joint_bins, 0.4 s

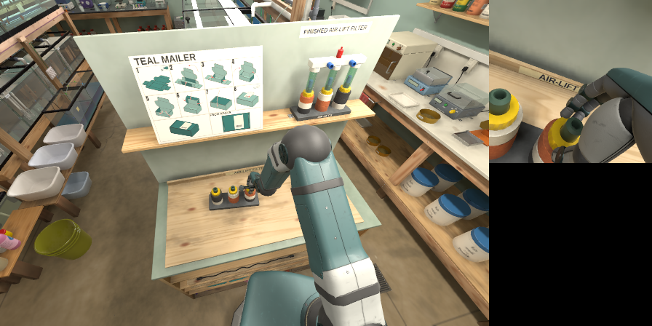R joints -29 50 113 -24 25, 533 292 1006, -3 27 -96, 99 16 1, 35, tips 9 22 124, 22 70 125, 5 74 125. Torso joints 860. Base. Head 14 49. Camera 15 191 1808, 63 15 -76, 23 -97 0

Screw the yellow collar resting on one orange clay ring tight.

129 129 133 115 151 53 129 128 128 128 128 128 128 129 128 128 128 128 128 128 128
